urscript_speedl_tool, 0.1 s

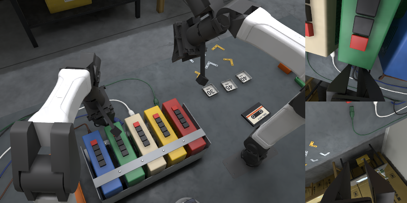R 111 552 523, -42 81 41, -89 -27 -36, 36. L -108 686 357, 15 98 11, -88 19 -45, 17. Camera 767, 4 84 55, 100 -5 0

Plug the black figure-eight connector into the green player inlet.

speedl(in_tool([0.000, 0.000, 0.000, 0.00, 0.00, 0.00]), a=5) # right
rq_move(133) # right
speedl(in_tool([0.007, 0.001, -0.001, 0.02, -0.01, -0.05]), a=5) # left
rq_move(230) # left
